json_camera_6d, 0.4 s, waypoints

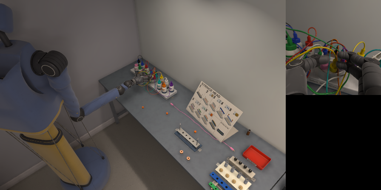R 46 -201 2007, 72 -39 57, 69 35 -63, 18, tips 0 -21 158, 15 19 160, -15 19 160. Base. Camera 1402, -10 -71 -70
{"arm": {"position": [0.046, -0.201, 2.007], "rotation": [-0.045, -0.850, -0.525, 0.694, 0.352, -0.628], "gripper": 0.018, "thumb": [0.000, -0.021, 0.158], "index": [0.015, 0.019, 0.160], "middle": [-0.015, 0.019, 0.160]}, "base": [0.000, 0.000, 0.000]}

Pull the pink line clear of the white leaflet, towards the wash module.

{"arm": {"position": [0.032, -0.172, 1.953], "rotation": [0.165, -0.879, -0.447, 0.813, 0.378, -0.443], "gripper": 0.020, "thumb": [0.000, -0.022, 0.158], "index": [0.015, 0.020, 0.160], "middle": [-0.015, 0.020, 0.160]}, "base": [0.000, 0.000, 0.000]}
